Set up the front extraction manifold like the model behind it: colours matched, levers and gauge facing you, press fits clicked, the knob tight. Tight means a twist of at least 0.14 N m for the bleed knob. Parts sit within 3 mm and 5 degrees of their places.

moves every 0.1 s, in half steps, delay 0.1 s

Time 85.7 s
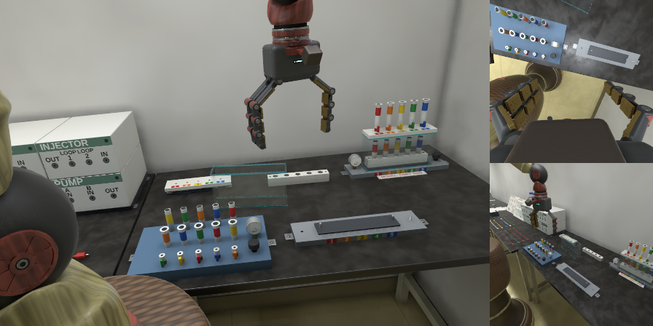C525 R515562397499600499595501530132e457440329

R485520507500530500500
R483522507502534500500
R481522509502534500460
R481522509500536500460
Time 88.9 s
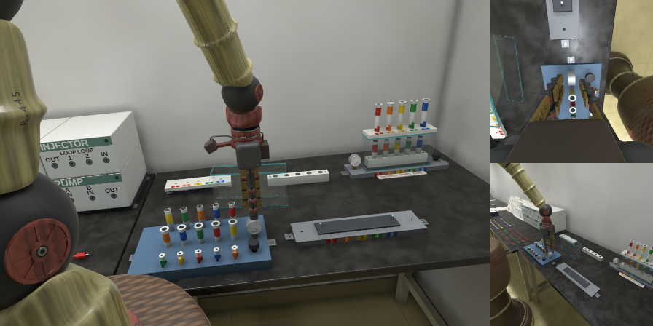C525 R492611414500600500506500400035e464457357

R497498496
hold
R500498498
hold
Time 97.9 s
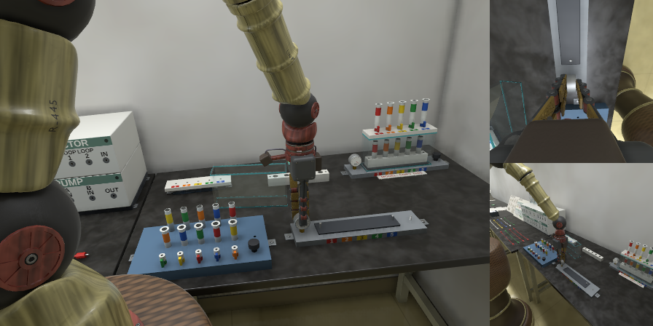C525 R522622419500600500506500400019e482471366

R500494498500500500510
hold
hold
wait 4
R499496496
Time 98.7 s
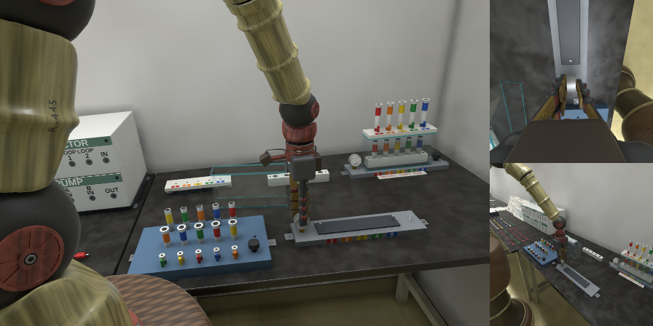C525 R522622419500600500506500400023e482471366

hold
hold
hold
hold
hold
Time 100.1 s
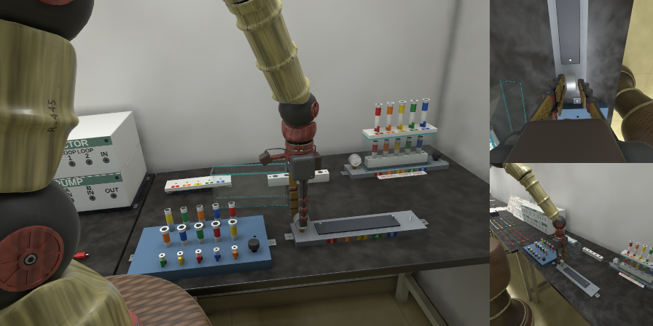C525 R522621419500600500506500400029e482470365

R493446493
R482442487
R459460475
R436484460500500502511
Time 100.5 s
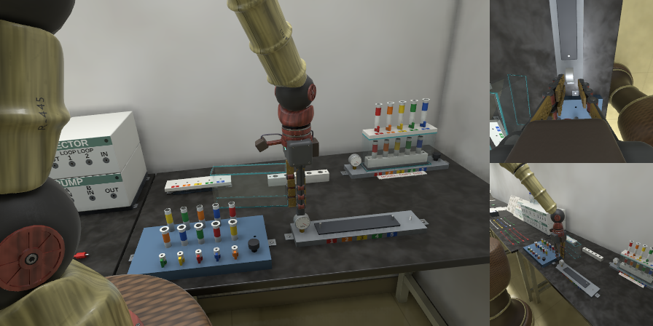C525 R518611416501600500506500400029e476463359

R418498447
R409500443
R414502446
R425504454
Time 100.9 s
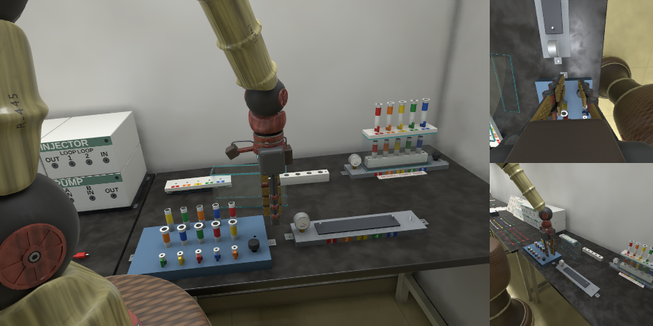C525 R500611405500600500506500400035e467457353

R448510466
R465518475
R484522487
R493518495
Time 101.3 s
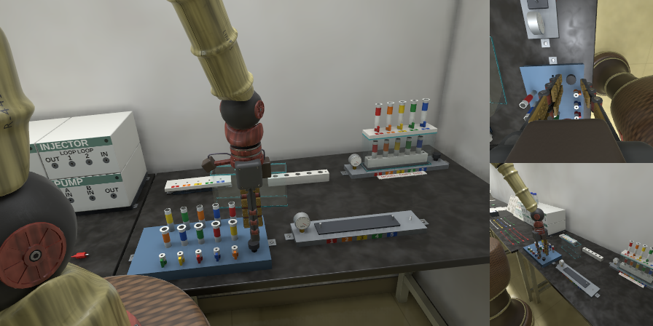C525 R492615400500600500506500400040e464457352

R498510498
hold
hold
hold
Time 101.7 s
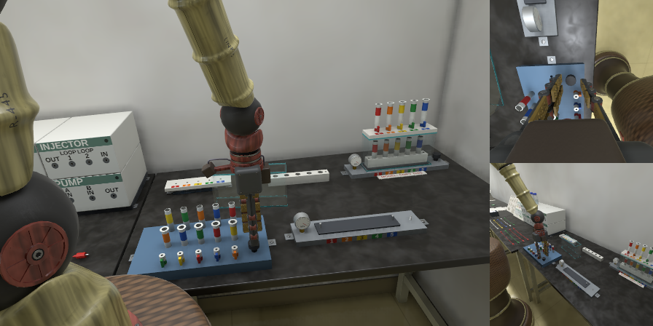C525 R491617400500600500506500400040e465458353

hold
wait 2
R498506498
R498514498
R498522498
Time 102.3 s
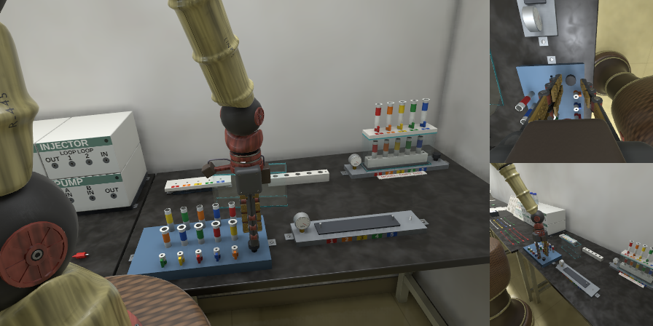C525 R491618400500600500506500400040e465459354

R500524500
R500520498
R500510498
R498502498
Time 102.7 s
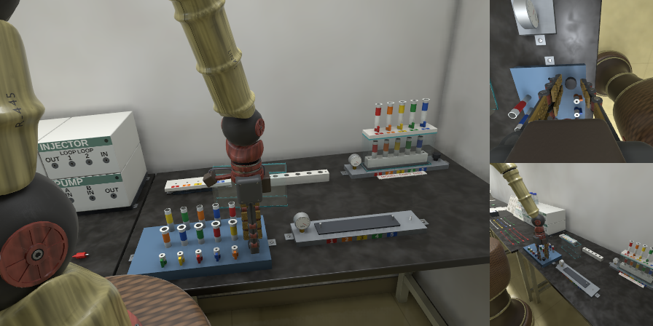C525 R491624400500600500506500400040e467462357

hold
hold
R500496498502500500479
hold
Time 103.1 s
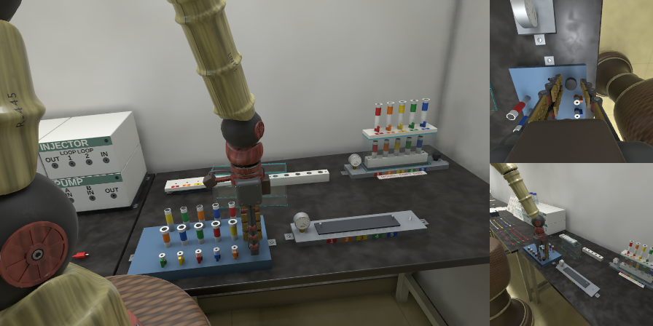C525 R491624400500600500506500400040e467462357

R499498496500500500500
hold
R500496498
hold
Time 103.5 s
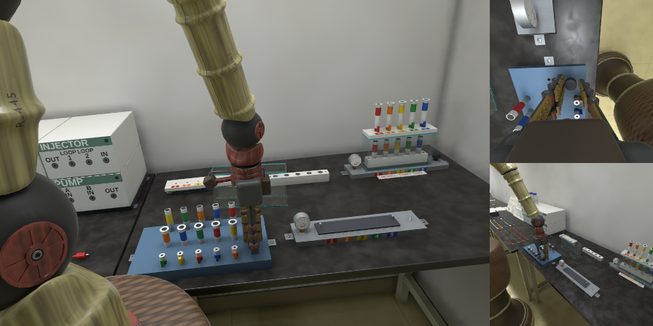C525 R491624400500600500506500400026e467462357

hold
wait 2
R498498498500500500490
hold
hold
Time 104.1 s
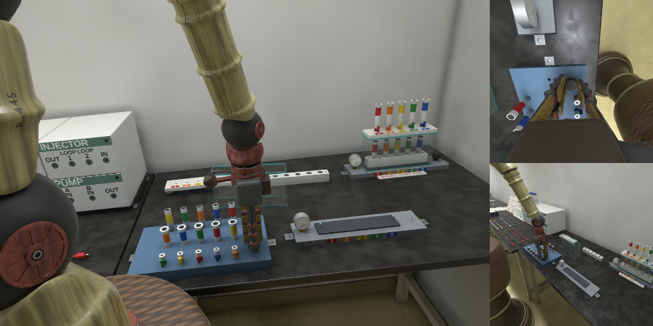C525 R491624400500600500506500400025e467462357

hold
hold
hold
R500480498
R504464497
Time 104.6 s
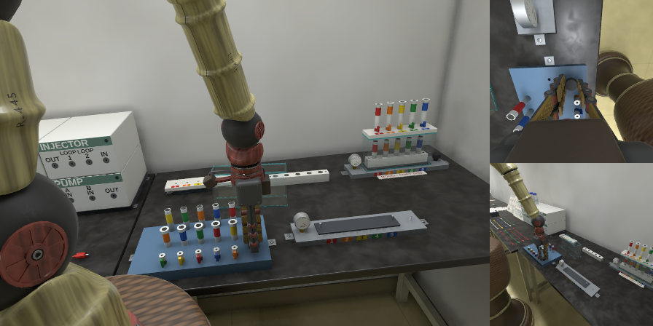C525 R491623400500600500506500400025e467461357

R516446501
R529438503
R536450506500494500500
R536472506500486500500
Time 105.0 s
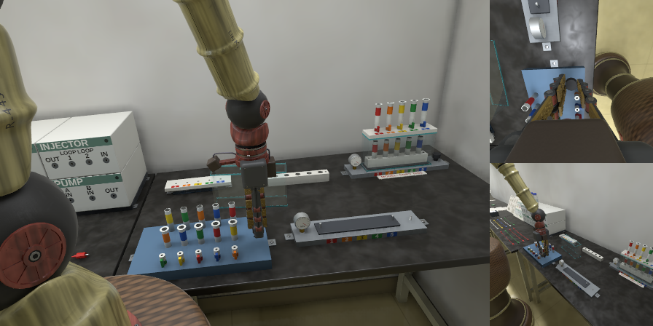C525 R496612401499600501508501400025e466456351

R538488508500476498500
R542492507500470498500
R557496511500466498500
R573496514500464498500
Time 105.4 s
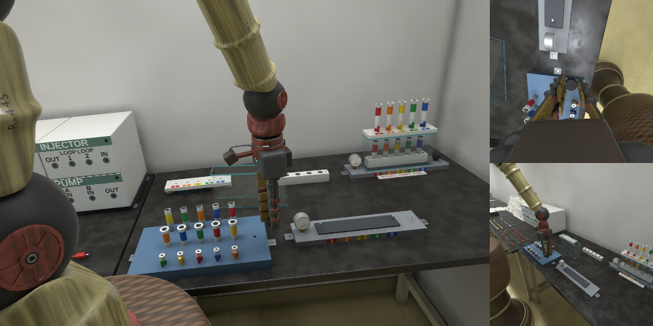C525 R506611403500600500529500404025e470457352

R584498514500462500500
R584498514500462500500
R582498514500464498500
R582498516501464496500
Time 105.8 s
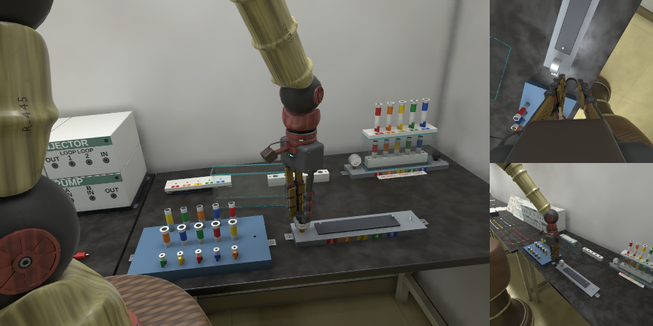C525 R525611407499600500554501416025e480462355

R582498516502464498500
R582498514500464498500
R582500514500462498500
R584500516502462498500
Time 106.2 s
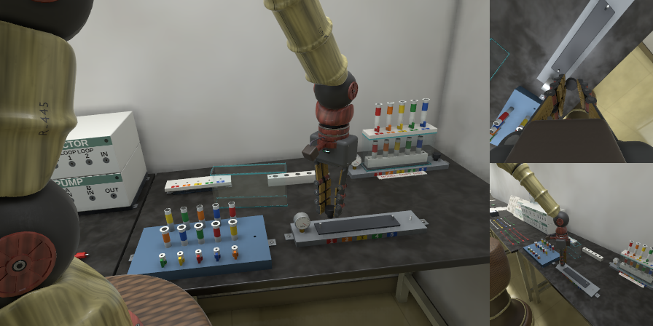C525 R543612411499600500575501434025e490469358

R582498516502464498500
R582496514502464498500
R582498514500464498500
R584498516500464498500
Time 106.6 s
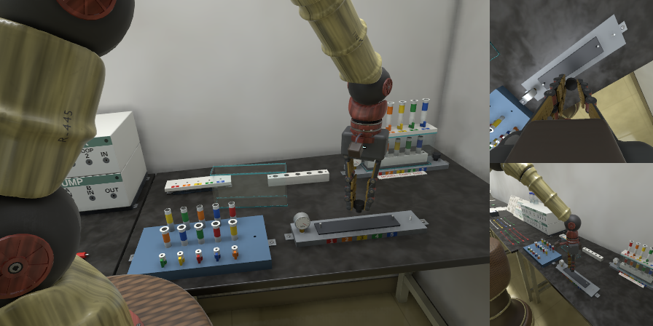C525 R561612415499600500591501458025e500477361

R582500516502462498500
R582498514502464498500
R580498515502466498500
R573498514502466498500
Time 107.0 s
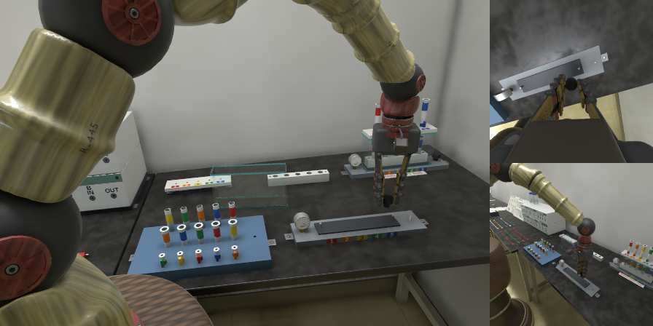C525 R579612420499600500599501484025e510487364

R554500509502470498500
R536500506502474498500
R525500504500482498500
R523506502500488498500
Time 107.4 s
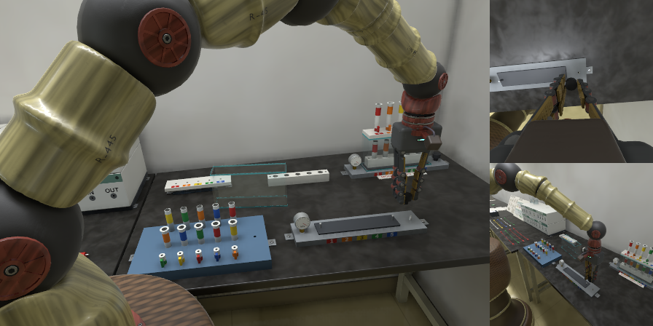C525 R589613422499600500600501503025e515495365

R523524502
R523538502
R513534502
R504520499
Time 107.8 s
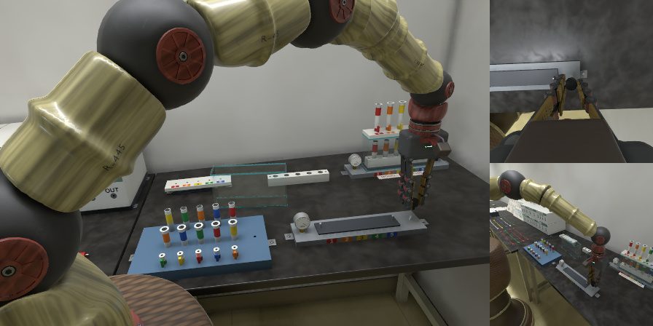C525 R593621423499600499600501506025e519503367

R498504498
hold
hold
hold
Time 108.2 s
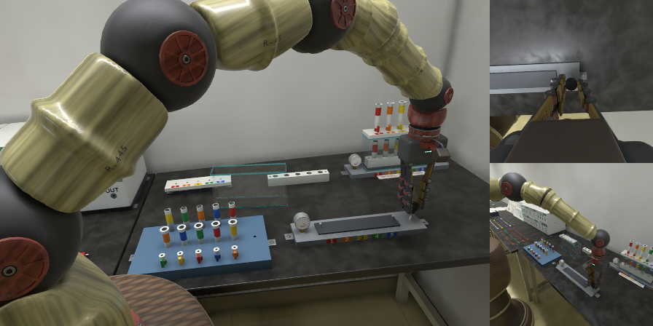C525 R593622423500600500600500506025e519503367

hold
hold
hold
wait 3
R497498496
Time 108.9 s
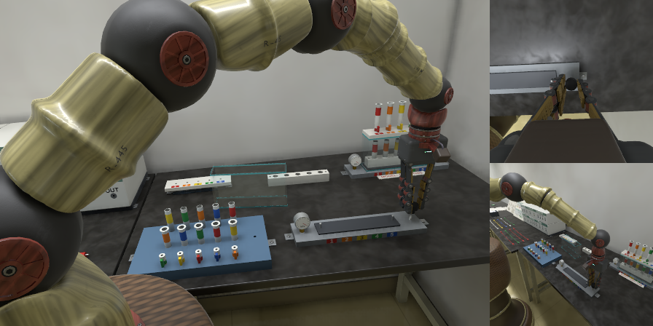C525 R593622423500600500600500506025e519503367

R497502496500500502500
R498504498
R498506498
R498508498
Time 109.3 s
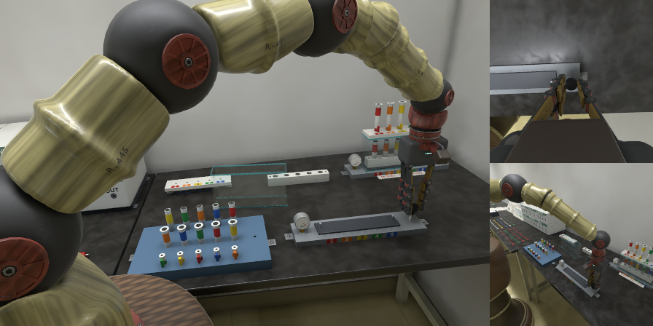C525 R593623423499600500600501506025e519504367

R497508496
R497506496
R497506496
R500506498
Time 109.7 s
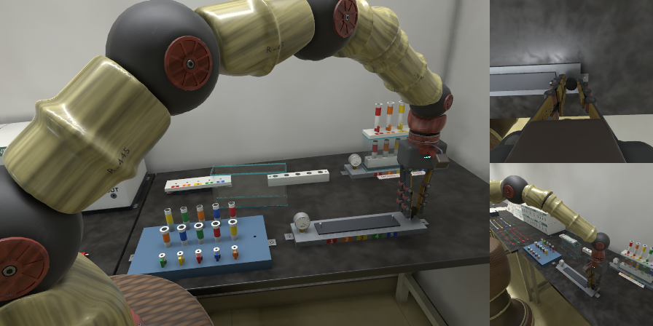C525 R593626423499600500600501506025e519506367

R500506498
R498504498
R498496498
hold
